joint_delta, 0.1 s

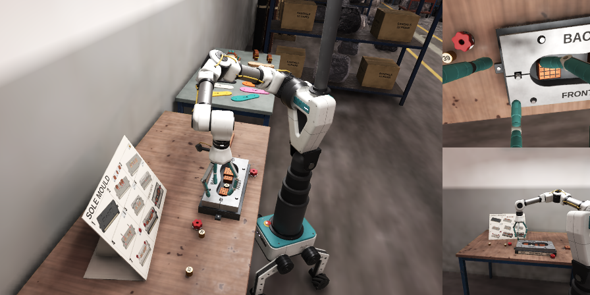R joints 116 1 -112 76 -64 76 48, 509 157 113, -1 -1 -100, -94 -35 1, 76, tips 0 -44 199, 38 22 200, -39 22 200. Torso joints 284. Base. Camera 876 993 900, -34 -77 -55, -93 36 7

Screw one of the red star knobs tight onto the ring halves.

R449441516343482537211499t500500500i500500500m500500500 B500500500
